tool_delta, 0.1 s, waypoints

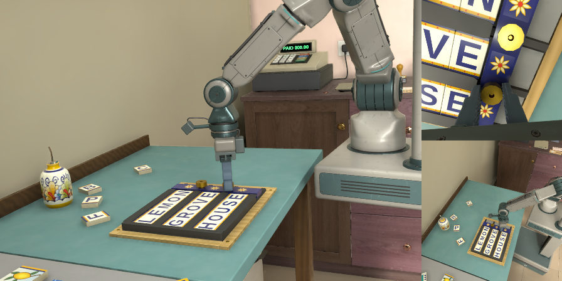R 13 359 1083, 0 100 0, 3 0 100, 26. Base. Camera 398, -2 22 97, 100 8 0

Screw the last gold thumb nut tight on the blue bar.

R500500501500500499474 B500500500
